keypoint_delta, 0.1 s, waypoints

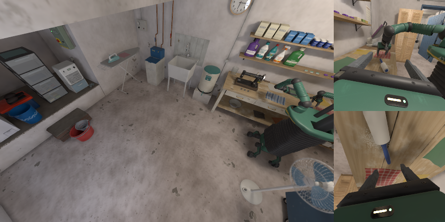R 2413 1221 1217, 53 85 -1, 2 0 100, 75. L 2040 1085 1318, 90 7 -42, -43 13 -89, 110. Base. Camera 2139, 3 77 63, 100 -4 0

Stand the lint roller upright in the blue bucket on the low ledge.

R511542499 L500500500 B500500500
